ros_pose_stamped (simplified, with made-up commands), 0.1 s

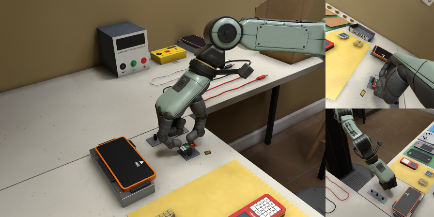R 621 -144 25, 1 11 -99, 100 -5 0, 4, tips 22 40 129, 24 72 131, 8 53 90, -14 49 79. Camera 893 336 461, -36 -77 -52, -89 46 -6
pose: {position: {x: 0.6209, y: -0.1440, z: 0.0252}, orientation: {x: -0.723, y: -0.689, z: -0.041, w: 0.036}}
gripper: {position: 0.0037}
thumb: {thumb_x: 0.0220, thumb_y: 0.0398, thumb_z: 0.1287}
index: {index_x: 0.0238, index_y: 0.0724, index_z: 0.1312}
middle: {middle_x: 0.0084, middle_y: 0.0528, middle_z: 0.0895}
ring: {ring_x: -0.0136, ring_y: 0.0488, ring_z: 0.0791}

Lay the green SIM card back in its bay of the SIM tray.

pose: {position: {x: 0.6315, y: -0.1421, z: 0.0311}, orientation: {x: -0.722, y: -0.687, z: -0.073, w: -0.017}}
gripper: {position: 0.0034}
thumb: {thumb_x: 0.0221, thumb_y: 0.0395, thumb_z: 0.1287}
index: {index_x: 0.0237, index_y: 0.0724, index_z: 0.1311}
middle: {middle_x: 0.0084, middle_y: 0.0529, middle_z: 0.0897}
ring: {ring_x: -0.0136, ring_y: 0.0488, ring_z: 0.0792}
